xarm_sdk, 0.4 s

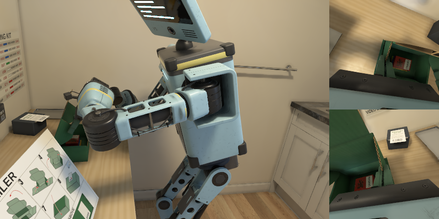R 540 -146 127, 86 6 -51, 6 -100 -2, 2. L 517 52 148, 50 7 -86, 18 -98 2, 2. Base. Camera 280 943 599, -15 -92 -36, -99 12 9
right.set_servo_cartesian([539.7, -145.7, 127.3, -177.3, -59.1, 0.8])
right.set_gripper_position(17)
left.set_servo_cartesian([517.2, 51.6, 148.0, 178.6, -30.4, 10.9])
left.set_gripper_position(17)
base.move(0.0, 0.0, 0.0)

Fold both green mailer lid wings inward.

right.set_servo_cartesian([528.9, -150.1, 104.3, -178.6, -74.0, 3.9])
right.set_gripper_position(3)
left.set_servo_cartesian([499.3, 51.6, 126.6, 178.7, -45.2, 8.8])
left.set_gripper_position(2)
base.move(-0.2, -0.1, 0.0)
